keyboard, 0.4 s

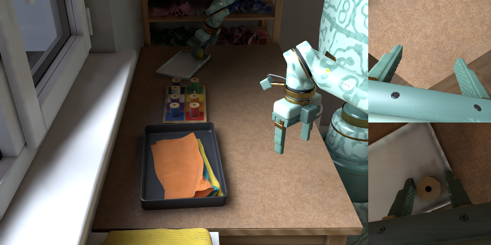R 42 684 1589, -35 90 27, 63 1 77, 45. L 248 588 811, 1 100 0, 82 0 57, 80. Base. Camera 715, -1 54 84, 100 3 0

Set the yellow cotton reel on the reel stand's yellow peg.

R> x10
